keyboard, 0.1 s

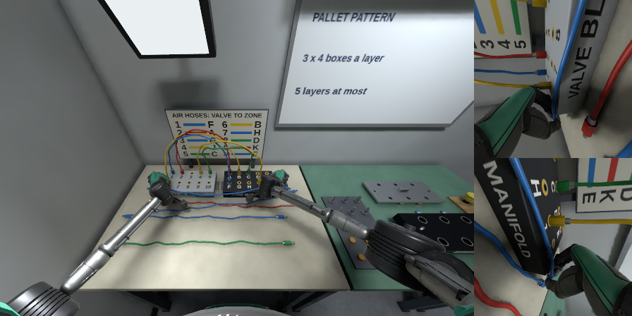R 220 576 462, 71 71 7, -9 0 100, 8, tips 15 34 124, 24 56 126, 6 58 125, -9 40 60, -21 40 54. L -381 572 455, -76 64 13, -10 7 -99, 9, tips 15 -35 124, 24 -59 126, 7 -59 125, -10 -40 61, -21 -40 55. Base. Head 0 40. Camera 615, 0 65 76, 100 0 0

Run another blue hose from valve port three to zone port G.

R> r1 x8 ring 0 1 -2 little 0 1 -1 L> r2 x9
